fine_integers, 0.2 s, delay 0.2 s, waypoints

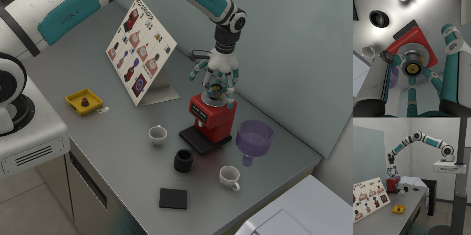R 728 17 231, 0 0 -100, 100 5 0, 42, tips 0 -27 147, 90 -29 144, 18 25 147, -17 24 146, -88 -29 145. Base. Camera -45 -662 975, 50 56 -66, 79 -60 9
72828,1667,23135,21597,22799,-27,4151,0,-2704,14676,8963,-2908,14431,1782,2459,14670,-1658,2361,14609,-8847,-2855,14483,0,0,0

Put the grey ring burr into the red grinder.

72735,1621,22415,21681,22743,-29,2754,0,-970,13855,8975,-2903,14422,836,998,13877,-832,1138,13972,-9006,-2981,14487,-38,-4,3
